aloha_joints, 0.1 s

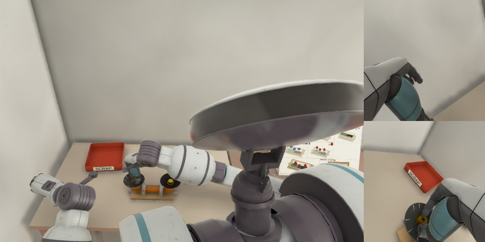R joints 69 16 -63 103 21 -87 54, 689 128 96, -1 1 -100, 98 21 -1, 8, tips 21 38 152, 24 78 153, 9 54 89. L joints 21 33 2 131 -16 -86 65, 621 455 191, 46 20 -86, -50 -74 -44, 72, tips 21 5 153, 22 -121 154, 8 -54 93. Torso joints 490. Base. Camera -144 243 980, 77 -30 -57, -34 -94 4
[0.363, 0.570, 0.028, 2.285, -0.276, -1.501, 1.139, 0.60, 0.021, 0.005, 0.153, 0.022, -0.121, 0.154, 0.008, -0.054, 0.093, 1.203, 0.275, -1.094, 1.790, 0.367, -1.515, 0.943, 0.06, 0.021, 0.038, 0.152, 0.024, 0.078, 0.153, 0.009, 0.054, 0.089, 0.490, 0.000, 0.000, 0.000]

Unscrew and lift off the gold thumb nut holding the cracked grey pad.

[0.363, 0.569, 0.028, 2.284, -0.276, -1.499, 1.139, 0.60, 0.021, 0.005, 0.153, 0.022, -0.121, 0.154, 0.008, -0.054, 0.093, 1.190, 0.211, -1.098, 1.767, 0.234, -1.682, 1.145, 0.00, 0.022, 0.044, 0.151, 0.024, 0.075, 0.152, 0.009, 0.054, 0.085, 0.491, 0.000, 0.000, 0.000]
